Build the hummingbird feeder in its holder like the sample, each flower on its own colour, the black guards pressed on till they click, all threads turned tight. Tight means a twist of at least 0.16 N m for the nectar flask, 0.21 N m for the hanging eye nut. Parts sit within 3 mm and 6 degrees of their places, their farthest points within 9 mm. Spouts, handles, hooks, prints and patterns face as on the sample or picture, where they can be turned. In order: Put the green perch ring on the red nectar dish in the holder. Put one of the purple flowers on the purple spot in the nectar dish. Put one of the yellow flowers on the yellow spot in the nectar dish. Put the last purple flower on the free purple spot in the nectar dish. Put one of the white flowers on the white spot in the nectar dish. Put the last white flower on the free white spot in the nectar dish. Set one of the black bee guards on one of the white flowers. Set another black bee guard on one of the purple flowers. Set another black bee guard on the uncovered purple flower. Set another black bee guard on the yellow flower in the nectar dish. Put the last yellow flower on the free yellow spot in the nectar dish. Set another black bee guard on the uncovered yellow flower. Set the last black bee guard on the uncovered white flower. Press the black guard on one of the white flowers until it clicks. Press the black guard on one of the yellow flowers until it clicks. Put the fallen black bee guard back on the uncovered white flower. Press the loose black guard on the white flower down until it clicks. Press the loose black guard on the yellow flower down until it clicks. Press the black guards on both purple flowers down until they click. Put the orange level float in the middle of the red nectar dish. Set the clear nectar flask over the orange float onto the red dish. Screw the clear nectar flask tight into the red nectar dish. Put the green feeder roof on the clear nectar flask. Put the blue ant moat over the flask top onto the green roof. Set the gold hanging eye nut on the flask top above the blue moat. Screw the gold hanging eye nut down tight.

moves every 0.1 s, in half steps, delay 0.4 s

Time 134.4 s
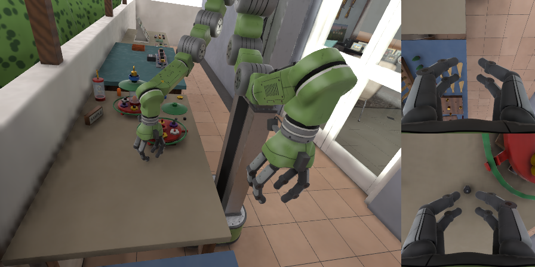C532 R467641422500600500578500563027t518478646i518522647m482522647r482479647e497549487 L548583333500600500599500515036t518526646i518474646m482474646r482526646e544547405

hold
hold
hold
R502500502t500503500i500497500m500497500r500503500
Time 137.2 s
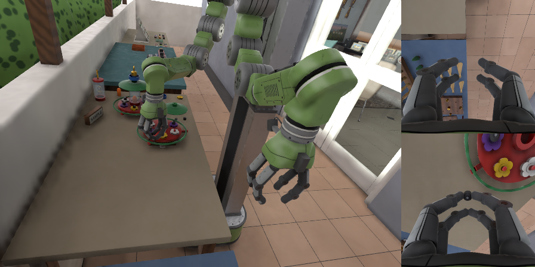C532 R470620430499600499578501563011t519486646i518513645m482506643r482494643e503561501 L548584332500600500599500515036t518526646i518474646m482474646r482526646e544547405

R511500527
R508500515
R503500506
hold
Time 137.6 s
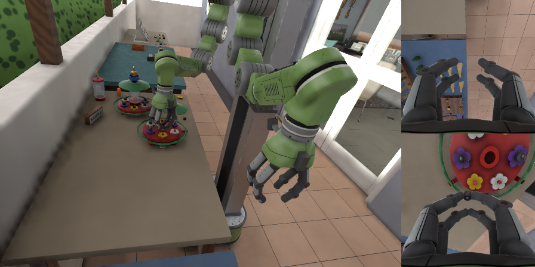C532 R477619445499600499578501563011t519486646i518513645m482506643r482494643e510568515 L548583333500600500599500515036t518526646i518474646m482474646r482526646e544547405

hold
R500516502
R500534504502500500500
R502546504
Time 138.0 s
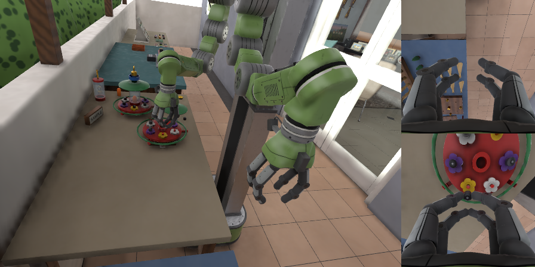C532 R478619448500600500578501563011t519486646i518513645m482506643r482494643e511569518 L548583332500600500599500515036t518526646i518474646m482474646r482526646e544547405

R502542502
R502534502
R502522502
R502514502
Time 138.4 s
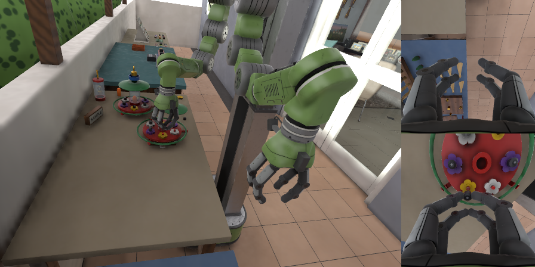C532 R478623449500600501577500563011t519486646i518513645m482506643r482494643e511569518 L548583333500600500599500515036t518526646i518474646m482474646r482526646e544547405

R502512504
hold
R502502502
hold
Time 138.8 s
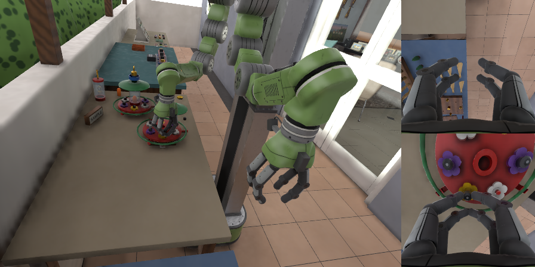C532 R478630448500600501578500563011t519486646i518513645m482506643r482494643e511570518 L548583332500600500599500515036t518526646i518474646m482474646r482526646e544547405

hold
R500500502t500508497i500489496m500494497r500506498
Rt500503499i500496499m500498499r500502499
Rt500499500i500501500m500501500r500499500
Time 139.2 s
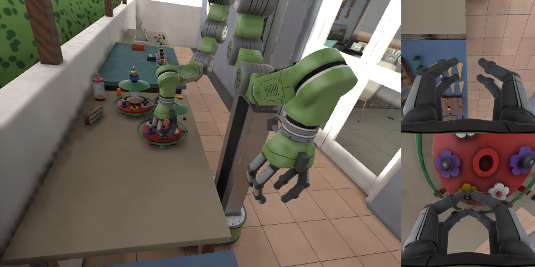C532 R478632449500600501578500563011t519486646i518513645m482506643r482494643e511571518 L548583333500600500599500515036t518526646i518474646m482474646r482526646e544547405

Rt500498500m500501500r500499500
R502492502t500498500i500501500m500502500r500498500
R502482502t500498500i500502500m500502500r500498500
R502470502t500494500i500506500m500508501r500492501
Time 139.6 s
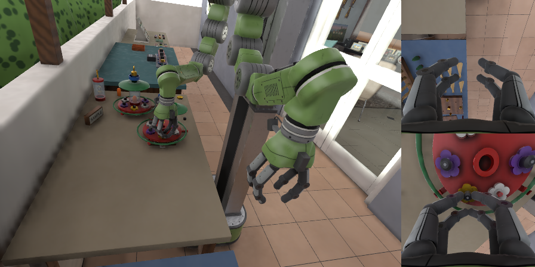C532 R478632449500600501578500563012t519486646i518514645m482506643r482494643e511571518 L548583333500600500599500515036t518526646i518474646m482474646r482526646e544547405

R502462502t500491500i500510500m500515502r500486502
R502456502t500493501i500509501m500515503r500486503
R502454502t500496501m500511502r500489502
R500460502
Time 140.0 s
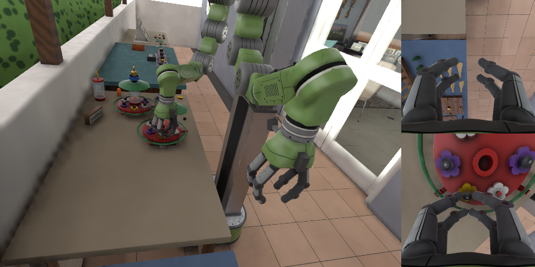C532 R478630449500600501578500563016t519483646i518515646m482508643r482492643e511570518 L548583332500600500599500515036t518526646i518474646m482474646r482526646e544547405

R500470502t500499500r500496500
R502484502i500501500m500502500r500498500
hold
hold
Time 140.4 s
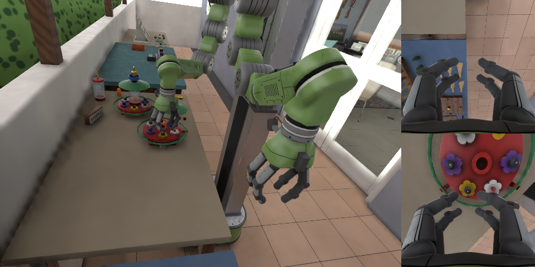C532 R478622449500600500577500563034t519475647i518525646m482523646r482478646e511569518 L548583333500600500599500515036t518526646i518474646m482474646r482526646e544547405

hold
B499500500
B492503500
B479509500
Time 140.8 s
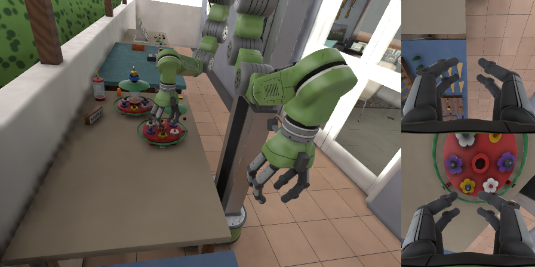C532 R478618449500600501578500563036t519474647i518526646m482526646r482474646e511568517 L548583332500600500599500515036t518526646i518474646m482474646r482526646e544547405

B465515500
B454520500
B447523500
B444524500
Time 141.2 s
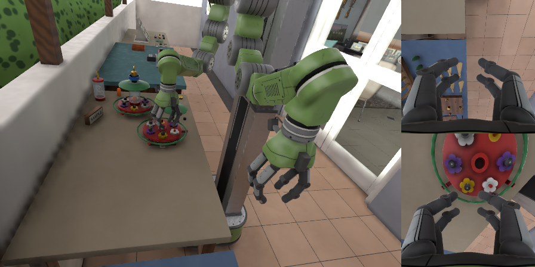C532 R479618448500600501578499563037t519474647i518526646m482526646r482474646e512568517 L549583332501600500599499515036t518526646i518474646m482474646r482526646e545547405

B447522500
B455519500
B467514500
B482508500
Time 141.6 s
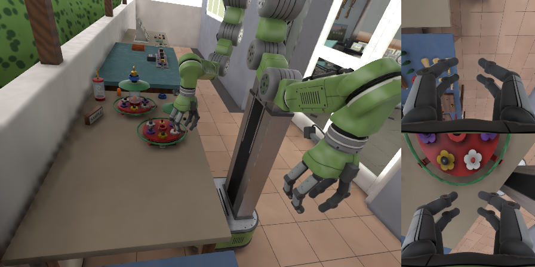C532 R501618443500600501578500563037t519474647i518526646m482526646r482474646e530568513 L571583327500600500599500515036t518526646i518474646m482474646r482526646e563547400

hold
hold
hold
hold
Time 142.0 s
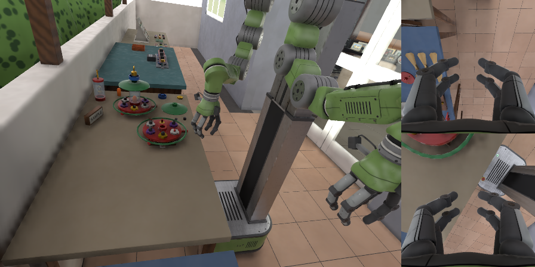C532 R520618439499600501578500563037t519474647i518526646m482526646r482474646e550568508 L590583323499600500599501515036t518526646i518474646m482474646r482526646e583547396

hold
hold
hold
hold
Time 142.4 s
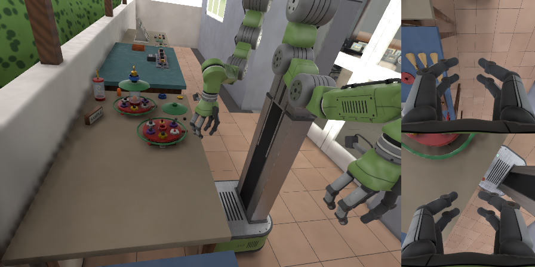C532 R518618440500600501578500563037t519474647i518526646m482526646r482474646e551568508 L588583323500600500599500514036t518526646i518474646m482474646r482526646e585547396

hold
hold
R493500525500506500500
R491498549500512500500
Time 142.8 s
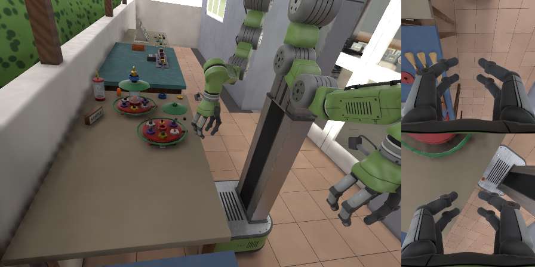C532 R519618439500600501577500563037t519474647i518526646m482526646r482474646e552568508 L590583323500600500599500515036t518526646i518474646m482474646r482526646e585547396

R485498579500516500500
R479498598500520500500
R476500612500520500500
R474500614500520500500
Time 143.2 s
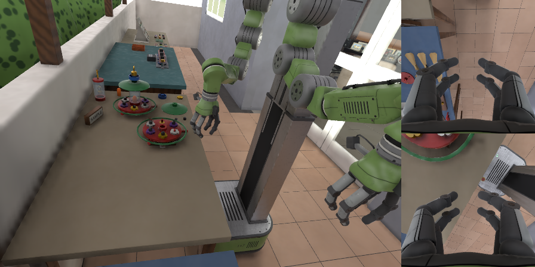C532 R518618442500600501579500561037t519474647i518526646m482526646r482474646e552568509 L589583323500600500599500515036t518526646i518474646m482474646r482526646e585547396

R474500612500520500500
R474500612502522500500
R476500614502522500500
R476500614502520500500
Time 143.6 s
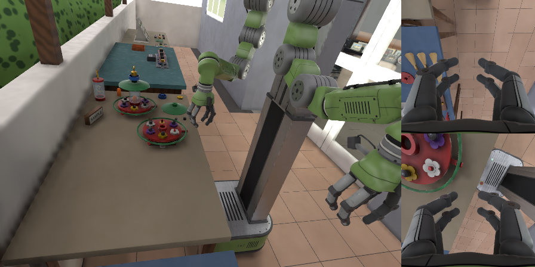C532 R514618462500600500587500550037t519474647i518526646m482526646r482474646e556571522 L589583323500600500599500515036t518526646i518474646m482474646r482526646e585547396

R474500614502520500500
R474500614502520500500
R474500614502520500500
R474500614502520500500
